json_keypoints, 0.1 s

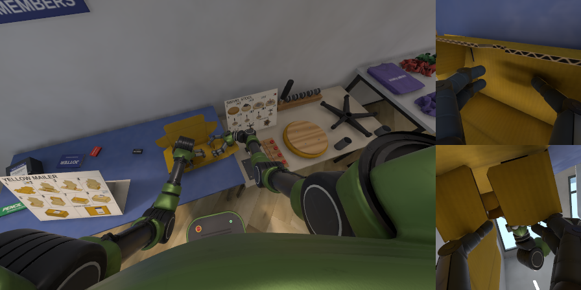R 540 -67 83, -26 95 -19, -96 -23 16, 62, tips 0 -33 146, 12 49 147, -12 43 147. L 507 29 37, 17 -43 -89, -10 89 -45, 69, tips 0 44 143, 12 -42 144, -12 -42 144. Base. Camera 89 -15 904, 48 -10 -87, -20 -98 0
{"right": {"points": [570.9, -181.0, 105.6, 578.8, -58.0, 76.3, 500.6, -76.9, 89.0], "thumb": [0.0, -32.6, 145.6], "index": [11.5, 48.6, 146.7], "middle": [-11.5, 43.5, 146.9]}, "left": {"points": [486.3, 80.0, 143.5, 502.5, 68.5, 17.0, 511.1, -10.8, 56.7], "thumb": [0.0, 44.1, 143.0], "index": [11.5, -42.2, 144.4], "middle": [-11.5, -42.0, 144.4]}, "base": [0.0, 0.0, 0.000]}

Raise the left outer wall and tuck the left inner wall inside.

{"right": {"points": [572.3, -174.6, 92.2, 574.8, -52.4, 63.2, 504.1, -70.3, 76.6], "thumb": [0.0, -33.6, 144.5], "index": [11.5, 35.6, 145.7], "middle": [-11.5, 35.5, 145.9]}, "left": {"points": [482.7, 83.8, 128.1, 495.1, 78.9, -3.3, 507.4, -18.3, 48.1], "thumb": [0.0, 65.1, 143.0], "index": [11.5, -42.3, 144.4], "middle": [-11.5, -42.1, 144.3]}, "base": [-0.1, 0.0, 0.000]}
